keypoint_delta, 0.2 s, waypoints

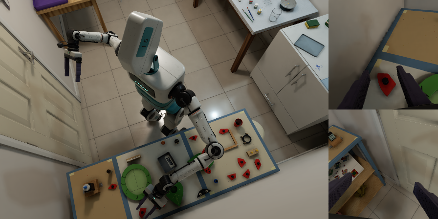R -623 1105 688, -20 66 -73, -76 36 54, 128. L -160 1277 -97, -53 62 -57, -74 -1 67, 56. Base. Camera 1339, -3 92 38, 100 3 0

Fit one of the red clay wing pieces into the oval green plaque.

R500500500 L494525494501500499501498499 B500500500
